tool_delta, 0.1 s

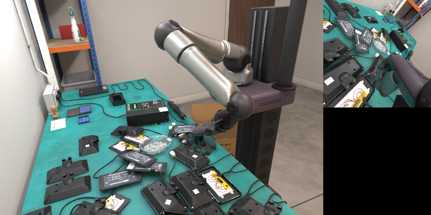R 107 468 617, -2 100 -3, -69 0 72, 0, tips 18 39 106, 19 52 107, 7 43 68, -10 42 60, -21 40 55. Camera 554, -3 41 91, 100 7 0

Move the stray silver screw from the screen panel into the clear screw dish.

R503568499500508501500t500502499i500500499m500500501r500500501l500499500
